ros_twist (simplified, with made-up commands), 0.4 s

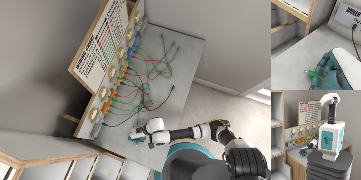R 401 -276 788, 4 36 -93, 99 -11 0, 1, tips 18 35 106, 19 57 108, 7 44 64, -9 41 57, -21 41 51. Base. Camera 339 -236 1985, 5 -29 -96, -100 1 -6

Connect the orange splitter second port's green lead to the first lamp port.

twist: {linear: {x: 0.035, y: -0.026, z: 0.108}, angular: {x: -0.02, y: 0.12, z: -0.67}}
gripper: {position: 0.000}
thumb: {thumb_x: 0.000, thumb_y: 0.000, thumb_z: 0.000}
index: {index_x: 0.000, index_y: 0.000, index_z: 0.000}
middle: {middle_x: 0.000, middle_y: 0.000, middle_z: 0.000}
ring: {ring_x: -0.001, ring_y: 0.002, ring_z: -0.002}
little: {little_x: 0.000, little_y: 0.000, little_z: 0.000}
cmd_vel: {linear: {x: 0.000, y: 0.000}, angular: {z: 0.000}}
